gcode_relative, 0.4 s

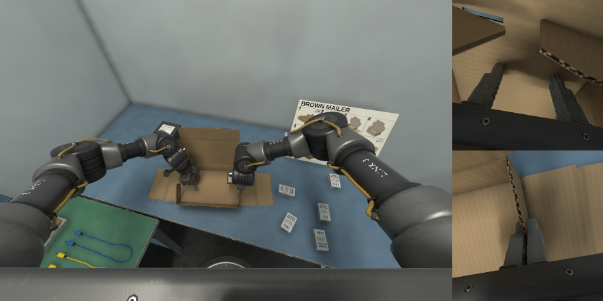R 503 -62 36, 39 -2 -92, -4 -100 0, 2. L 507 139 17, -1 -26 -97, 100 -4 0, 60. Base. Head 0 52. Camera 119 -1 752, 62 0 -78, 0 -100 0

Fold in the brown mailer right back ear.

T1 G91 G1 X0.0 Y0.0 Z-0.4 A-0.1 B0.2 C-0.1 S0.2
T2 G91 G1 X-5.2 Y6.8 Z82.7 A1.8 B-0.1 C-0.3 S70.1
